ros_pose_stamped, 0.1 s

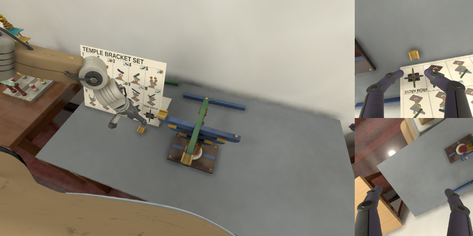R 353 -293 422, 0 0 -100, 49 87 -1, 126, tips 0 -74 146, 0 74 147. L 398 349 107, 28 -3 -96, 10 99 0, 42, tips 0 30 146, 0 -29 147. Base. Head 23 54. Camera 83 29 705, 53 22 -82, 39 -92 0
right_pose: {position: {x: 0.3531, y: -0.2926, z: 0.4222}, orientation: {x: -0.253, y: -0.967, z: 0.002, w: 0.002}}
right_gripper: {position: 0.1261}
right_thumb: {thumb_x: 0.0000, thumb_y: -0.0744, thumb_z: 0.1461}
right_index: {index_x: 0.0000, index_y: 0.0737, index_z: 0.1467}
left_pose: {position: {x: 0.3980, y: 0.3487, z: 0.1067}, orientation: {x: 0.050, y: 0.989, z: -0.008, w: 0.140}}
left_gripper: {position: 0.0420}
left_thumb: {thumb_x: 0.0000, thumb_y: 0.0297, thumb_z: 0.1458}
left_index: {index_x: 0.0000, index_y: -0.0289, index_z: 0.1467}
base: {forward: 0.0000, left: 0.0000, turn_left: 0.000}
head: {pan: 0.398, tilt: 0.951}

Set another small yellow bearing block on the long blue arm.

right_pose: {position: {x: 0.3530, y: -0.2927, z: 0.4222}, orientation: {x: -0.253, y: -0.967, z: 0.002, w: 0.002}}
left_pose: {position: {x: 0.4021, y: 0.3508, z: 0.0792}, orientation: {x: -0.023, y: 0.989, z: 0.006, w: 0.147}}
left_thumb: {thumb_x: 0.0000, thumb_y: 0.0298, thumb_z: 0.1458}
left_index: {index_x: 0.0000, index_y: -0.0295, index_z: 0.1467}
